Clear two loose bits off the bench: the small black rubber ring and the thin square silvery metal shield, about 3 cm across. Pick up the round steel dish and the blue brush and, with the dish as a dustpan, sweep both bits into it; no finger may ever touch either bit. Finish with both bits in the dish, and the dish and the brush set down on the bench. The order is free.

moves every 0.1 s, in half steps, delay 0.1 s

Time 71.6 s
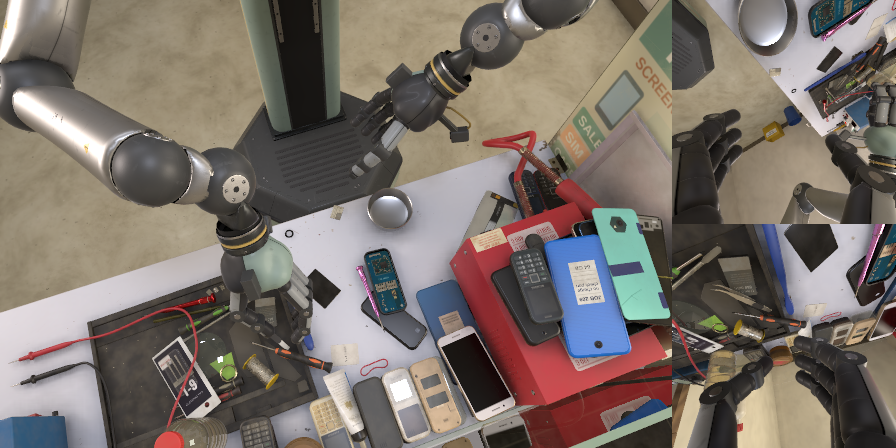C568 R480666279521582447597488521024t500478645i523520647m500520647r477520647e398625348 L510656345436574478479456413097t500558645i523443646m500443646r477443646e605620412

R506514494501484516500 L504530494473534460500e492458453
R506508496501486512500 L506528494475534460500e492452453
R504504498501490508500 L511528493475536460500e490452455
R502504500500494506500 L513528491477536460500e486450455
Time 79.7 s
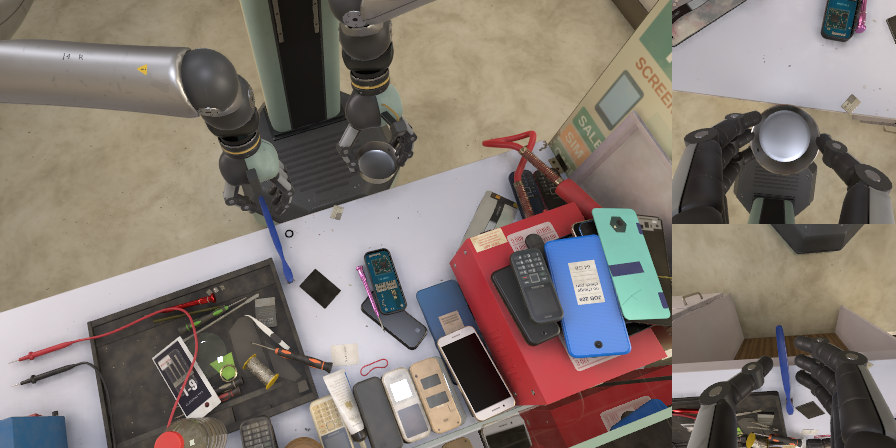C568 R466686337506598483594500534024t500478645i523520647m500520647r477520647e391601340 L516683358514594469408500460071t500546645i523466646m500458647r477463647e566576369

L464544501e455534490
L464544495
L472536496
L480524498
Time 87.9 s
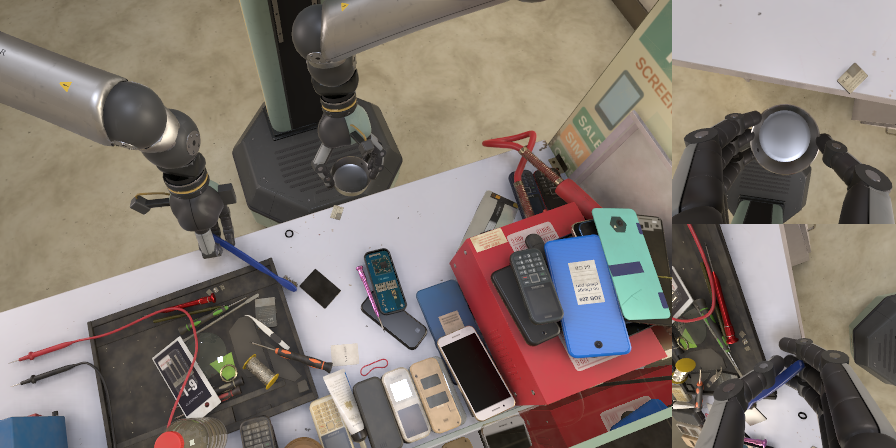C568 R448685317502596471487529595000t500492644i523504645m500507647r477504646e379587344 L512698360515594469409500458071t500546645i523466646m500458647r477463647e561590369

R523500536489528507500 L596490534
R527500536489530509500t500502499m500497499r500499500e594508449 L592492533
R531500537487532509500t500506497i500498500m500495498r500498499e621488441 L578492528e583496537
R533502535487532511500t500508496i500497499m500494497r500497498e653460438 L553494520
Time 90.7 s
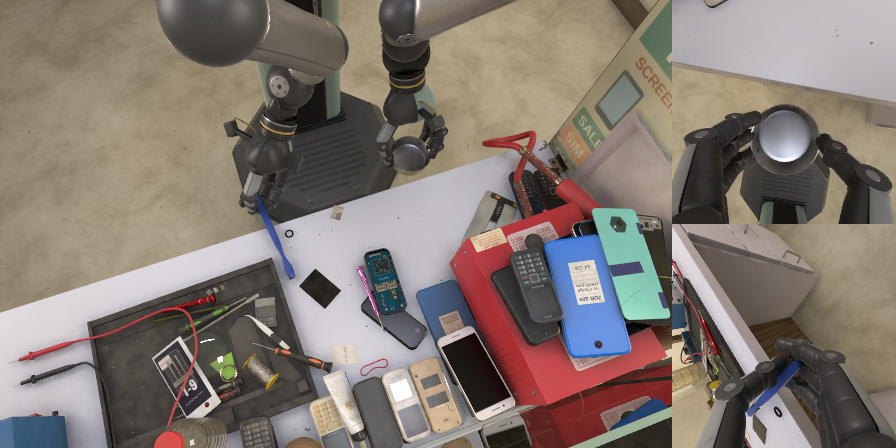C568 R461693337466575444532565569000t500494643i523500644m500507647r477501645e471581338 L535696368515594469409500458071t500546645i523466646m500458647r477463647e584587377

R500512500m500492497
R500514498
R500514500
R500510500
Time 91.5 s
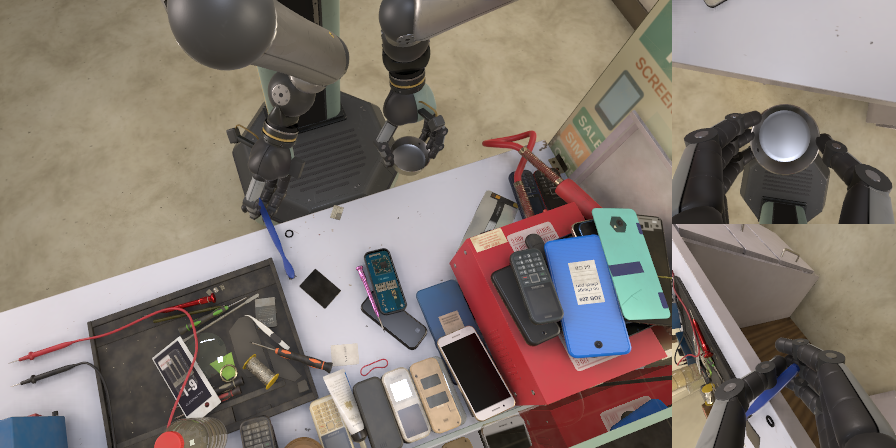C568 R461697337466575444532565569000t500494643i523500644m500507647r477500645e472583339 L535696368515594469409500458071t500546645i523466646m500458647r477463647e584587377

Rt500499500m500497498r500503501
Rt500496501i500507502m500500499r500507502
Rt500490501i500513502m500508500r500513502
Rt500485501i500516501m500514500r500515501
Ri500514501m500513500r500515500
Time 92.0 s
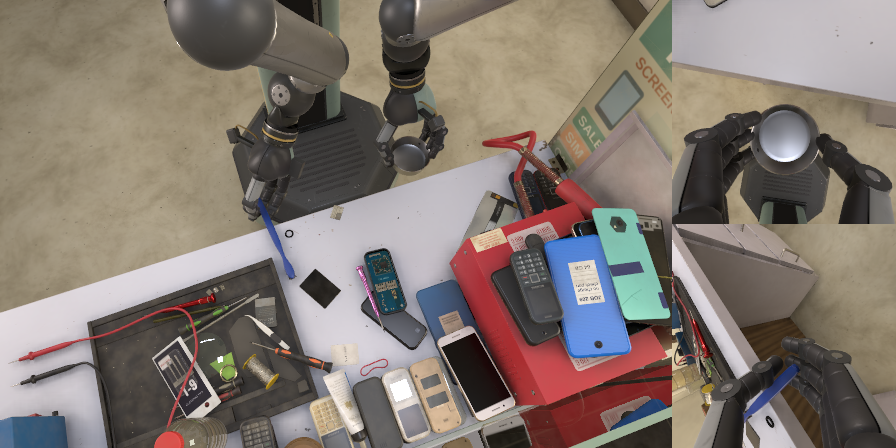C568 R461697337466575444532565569005t500488644i523509646m500510647r477509647e472584339 L535696368515594469409500458071t500546645i523466646m500458647r477463647e584587377

Ri500509500
Rt500496500
Rm500501500r500502500
R500498502
R500498502500502498500
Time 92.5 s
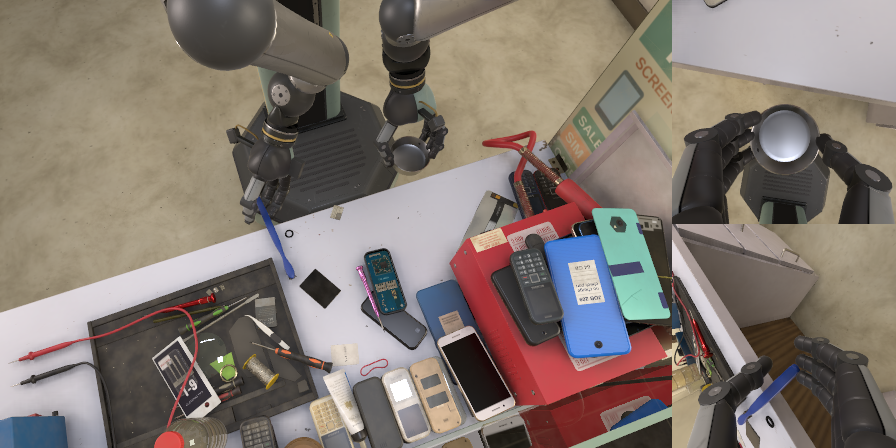C568 R461697337466575444532565569026t500477645i523521647m500521647r477521647e472584339 L535696368515594469409500458071t500546645i523466646m500458647r477463647e584587377

R502496502502506494500
R502496500507510489500
R502496500509514483500
R504494500510518479500
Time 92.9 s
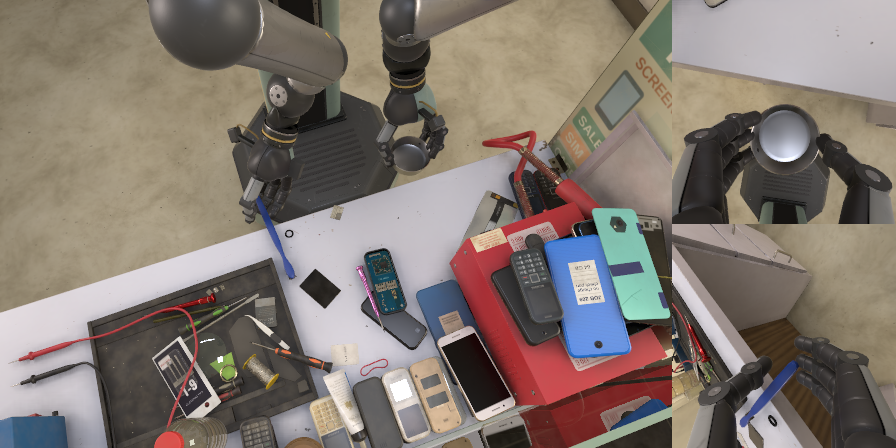C568 R462697337467579448539561569026t500477645i523521647m500521647r477521647e469581337 L535696368515594469409500458071t500546645i523466646m500458647r477463647e584587377

R506494502512522475500
R506494500514522475500e406480468
R506494500514520475500e388498469
R504494500512520473500e382506476 Le502498500
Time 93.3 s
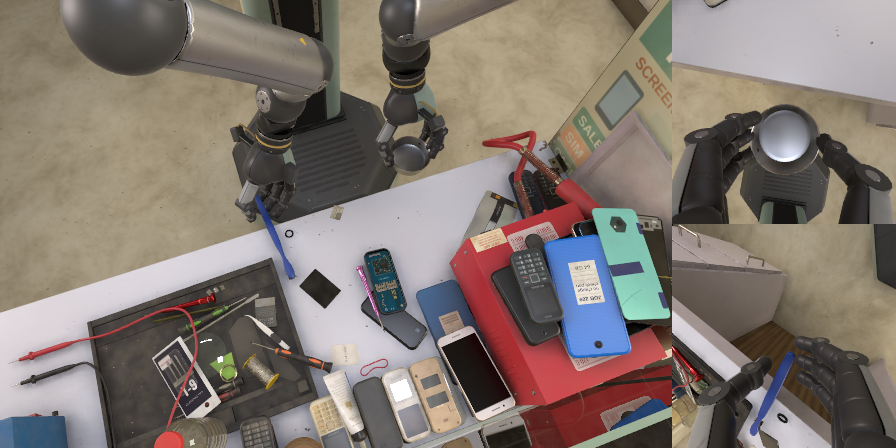C568 R463696337476590462562544565026t500477645i523521647m500521647r477521647e448576329 L535696368515594469409500458071t500546645i523466646m500458647r477463647e584587377

R504494498512522473500e379510486
R502492498512522475500e382514493
R502492500512520475500e383520503
R502492500512520475500e387522511
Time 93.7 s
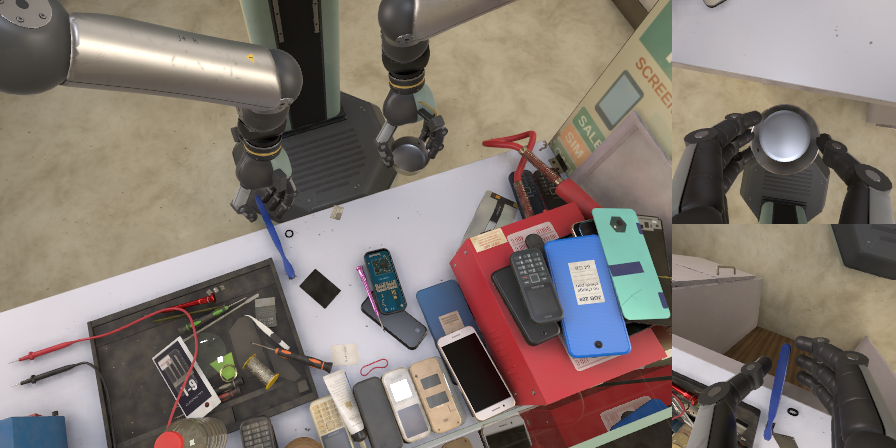C568 R464695337487595473577527558026t500477645i523521647m500521647r477521647e429578327 L534696368515594469409500458071t500546645i523466646m500458647r477463647e584586377

R500492498512520475500e394520520
R498492496512520477500e404516522
R498494498510518479500e424508522
R500494500507512485500
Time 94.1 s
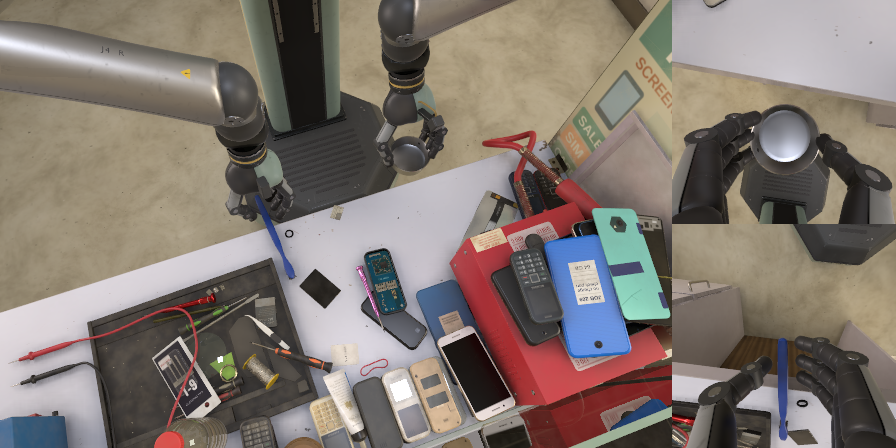C568 R464694336501598482588508547026t500477645i523521647m500521647r477521647e406582331 L534696368515594469409500458071t500546645i523466646m500458647r477463647e584586377

R502496500505508490500
R502496500502504494500
hold
hold
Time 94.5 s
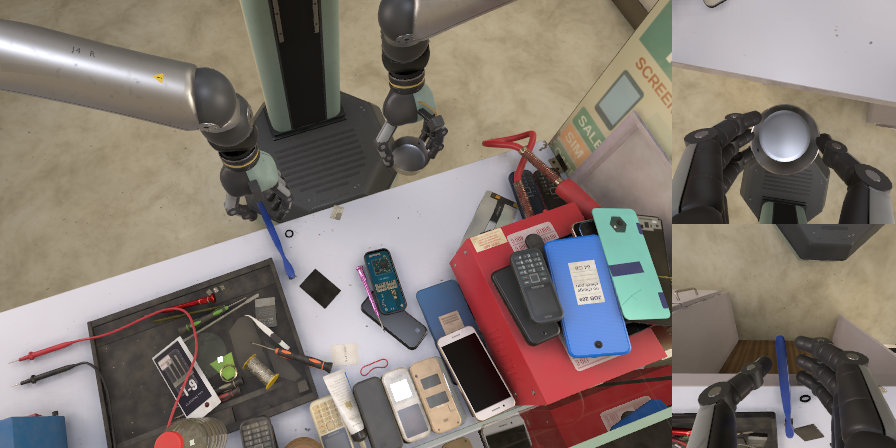C568 R464694336507599485590500543026t500477645i523521647m500521647r477521647e398582333 L534696368515594469409500458071t500546645i523466646m500458647r477463647e584586377

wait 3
R502500502
hold
R502498502
hold
hold
R500496502t500502500i500499500m500498500r500498500
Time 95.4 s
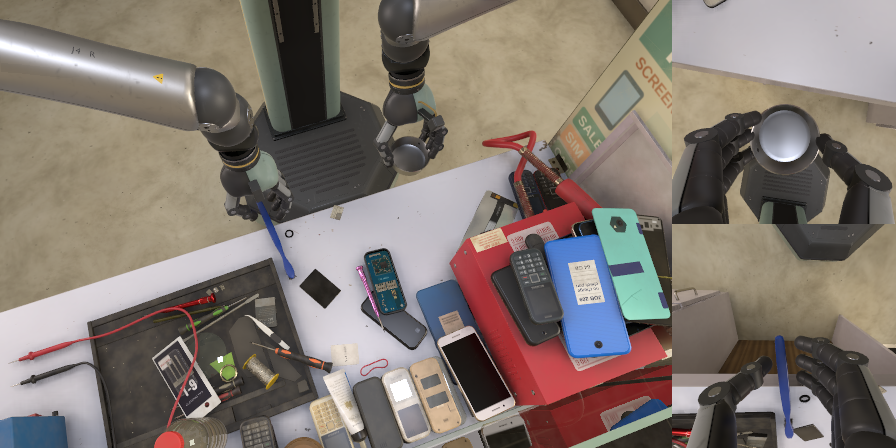C568 R465694336507599485590500543026t500477645i523521647m500521647r477521647e398582333 L534696368515594469409500458071t500546645i523466646m500458647r477463647e584586377

R500494502t500505500i500495500m500495500r500495500
R500494502m500494500r500495500
Rt500505500i500495500m500494500r500495500
Rt500505500i500495500m500494500r500495500
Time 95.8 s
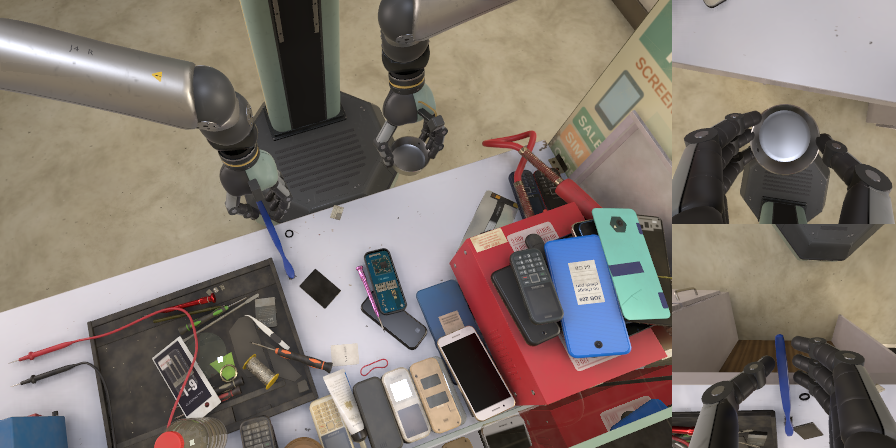C568 R465693336507599485590500543018t500481645i523517647m500516647r477517647e398582333 L534696368515594469409500458071t500546645i523466646m500458647r477463647e584586377

R500498502t500505500i500495500m500494500r500495500
Rt500505500i500495500m500494500r500495500
Rt500505500i500495500m500494500r500495500
Rt500501500i500495500m500499499r500494500
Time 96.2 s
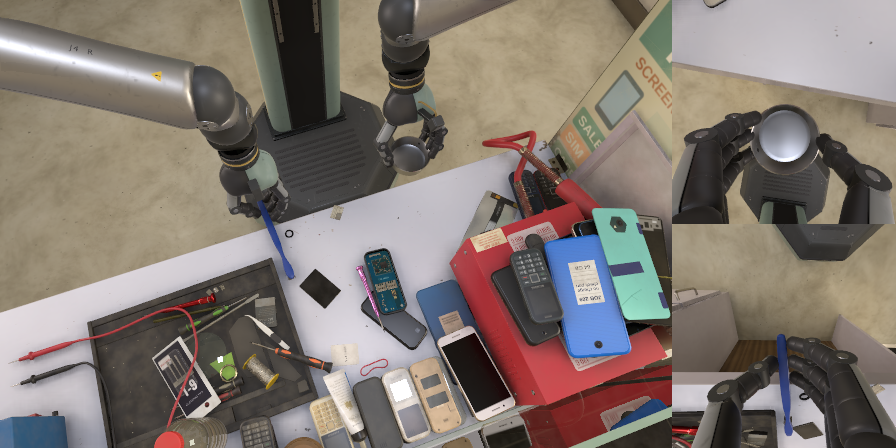C568 R464693336507599485590500543007t500486645i523511647m500511648r477511647e398582333 L534696368515594469409500458071t500546645i523466646m500458647r477463647e584586377

Ri500495500r500499500
Rt500505498i500499499m500496498r500498499
Rt500509496i500498498m500494498r500497498
R500498502t500513495i500497498m500493498r500495497
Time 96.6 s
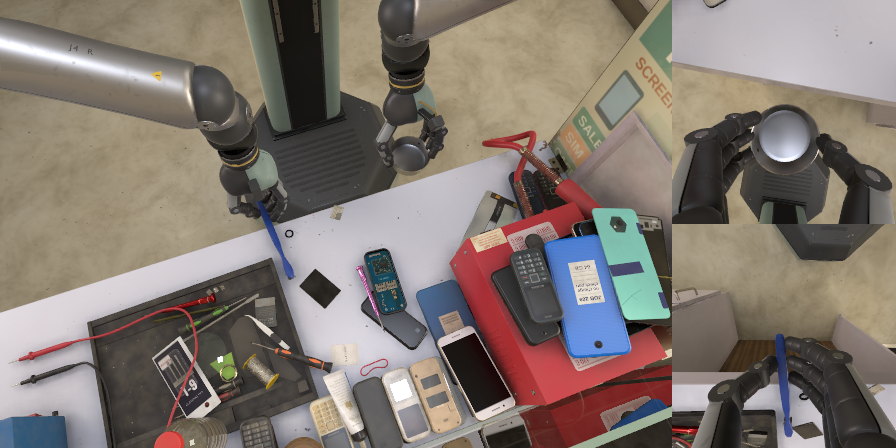C568 R464693336507599485590500543007t500485646i523509647m500510647r477510647e398581333 L534696368515594469409500458071t500546645i523466646m500458647r477463647e584586377

R500490502i500496498
R500482502t500511496m500493498r500495498
R500474502
R498468500500498500500i500495498
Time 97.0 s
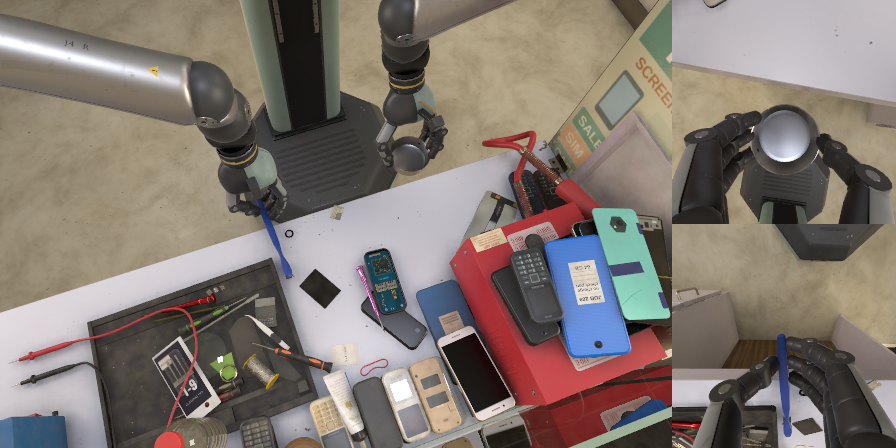C568 R464691336507599485590500543005t500487645i523510647m500510647r477510647e397581334 L534696368515594469409500458071t500546645i523466646m500458647r477463647e584586377

R493474493498486504500
R489482489496476506500
R493490493498482504500 Le513516509
R498496500 Le521532518
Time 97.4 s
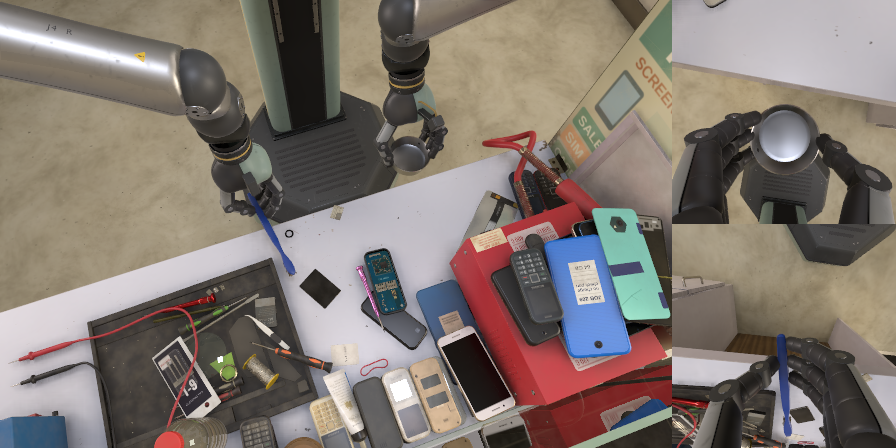C568 R462686334507599485585503553005t500487645i523510647m500510647r477510647e395577335 L534696368515594469409500458071t500546645i523466646m500458647r477463647e585588378

Le520536520
R496496496498490504500 L492500499
R489494487496476506500 L482500497
R483492483495468508500 L461500489e452492472
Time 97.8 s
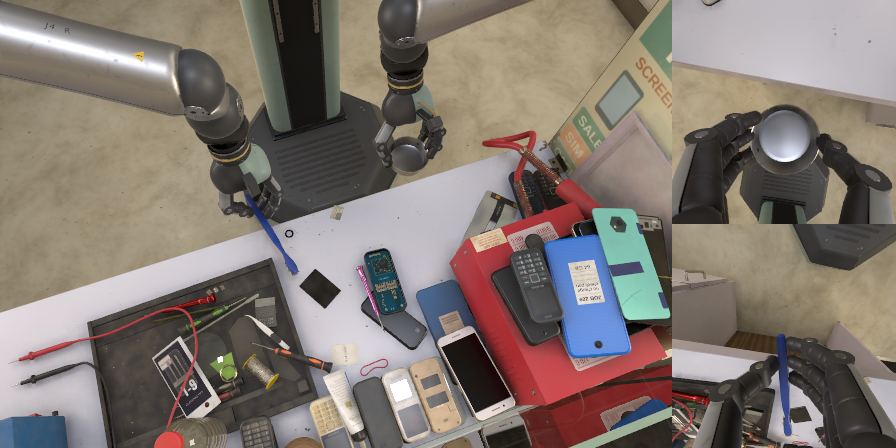C568 R462685332506599484580505560005t500487645i523510647m500510647r477510647e394576335 L533696367515594469409500458071t500546645i523466646m500458647r477463647e585593379

R481492482495466508500 L439502481e425482458
R481492482493464507500 L426504474e407478454
R483492481493464507500m500492497 L418506471e409490463
R483492481495466508500 L420504472
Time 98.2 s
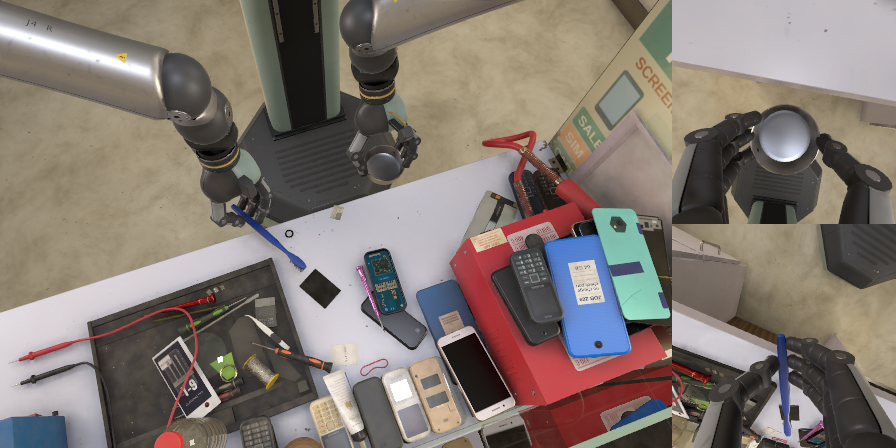C568 R458684329505598482563511577005t500487645i523510647m500510647r477510647e392575336 L520697362515594469409500458071t500546645i523466646m500458647r477463647e572590372

R485492483495466508500e479506510 L420504474e433526487
R485492483493466507500e479510510 L420504474e437526491
R483492483493466507500 L418504473e430520492
R483492483495466508500 L416504473
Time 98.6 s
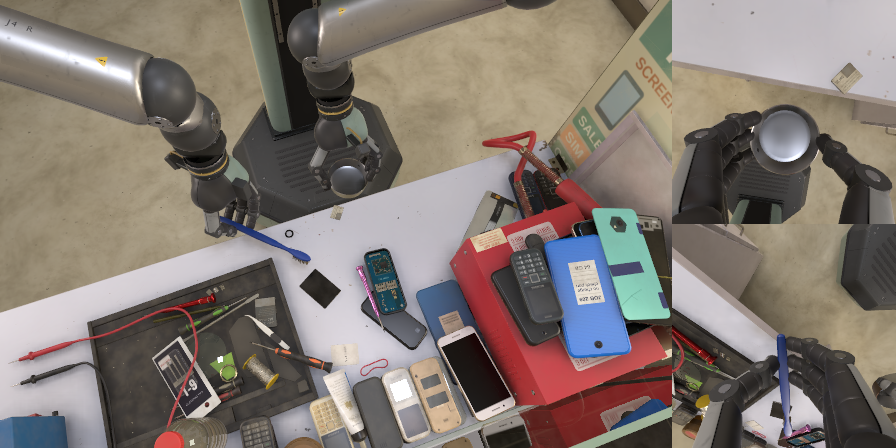C568 R454683323505598479537518591005t500487645i523510646m500510647r477510647e386574339 L500698355515594469409501458071t500546645i523466646m500458647r477463647e551594368

R483492483495466508500 L418506473
R483492483493466507500 L420504474
R483494483493466507500 L420504474
R485500483495466508500 L430504472
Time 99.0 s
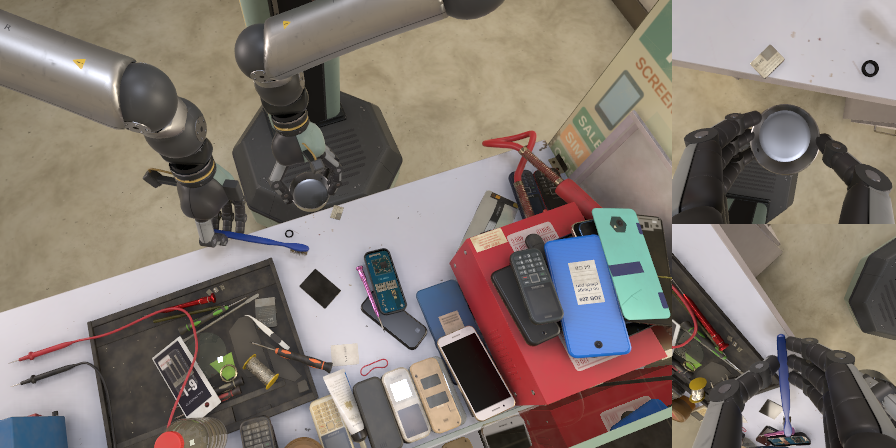C568 R450682320505597477515522597005t500487645i523510646m500510647r477510647e384574341 L484700349515594469409501458071t500546645i523466646m500458647r477463647e538596368

R485506483495466508500e483514509 L446502472
R485510483493468507500e483520511 L466500473e469510508
R485512485493472507500 L484498473e494516506
R489508489496478506500 L496498476e502516504
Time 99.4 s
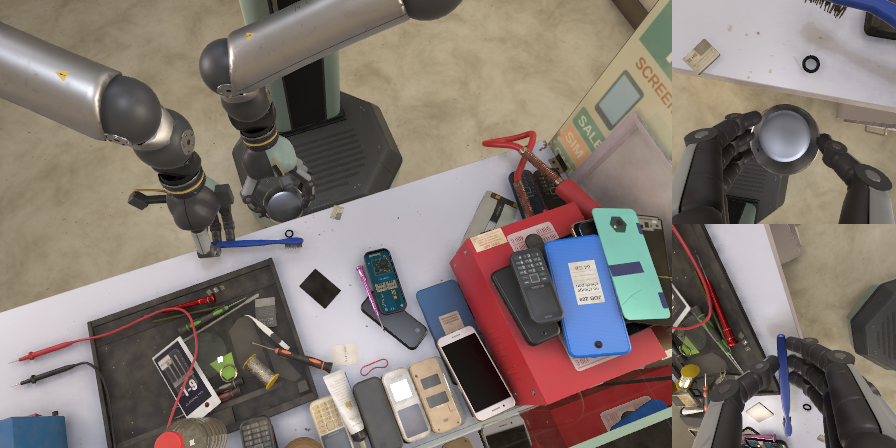C568 R447684316505597475490525596005t500487645i523510646m500510647r477510647e380576343 L473701343515594469409501458071t500546645i523466646m500458647r477463647e527598369

R494506494498484504500 L500498480
R498502498t500510496m500491496 L501498486
R500500500500498500500
R500498502
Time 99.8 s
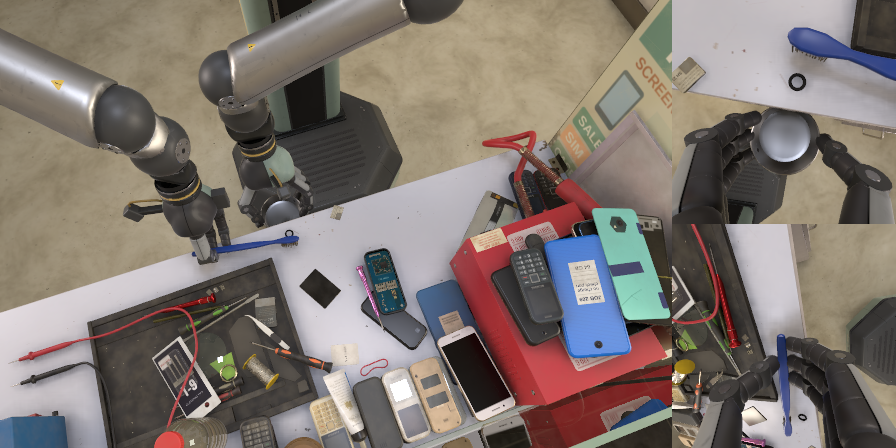C568 R445685314506597475480526594005t500487645i523510646m500509647r477510647e379576344 L473701339515594469409500458071t500546645i523466646m500458647r477463647e527600370

hold
hold
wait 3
L504498504
hold
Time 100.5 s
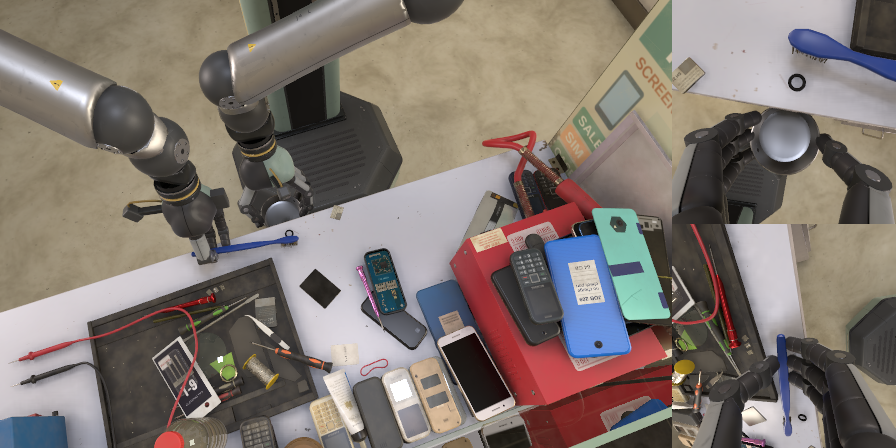C568 R445685314506597475480526594005t500487645i523510646m500509647r477510647e378576344 L473701339515594469409500458071t500546645i523466646m500458647r477463647e527600370

L502496502
hold
R504498502
R512502505500498502500 L502498502
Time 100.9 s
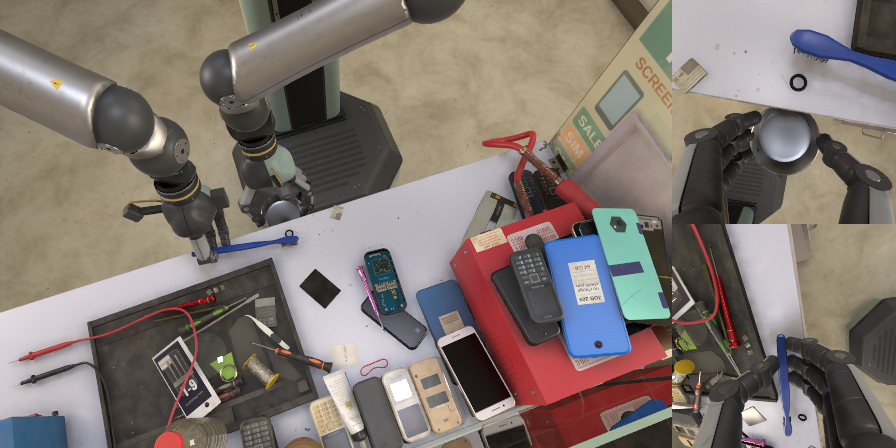C568 R445685314506597475480526594005t500487645i523510646m500509647r477510647e378576344 L473701339515594469409500458071t500546645i523466646m500458647r477463647e527600370

R517508507 L504498502
R511516507500498502500
R504520506 Lt500490500m500511498r500505499
R499512510
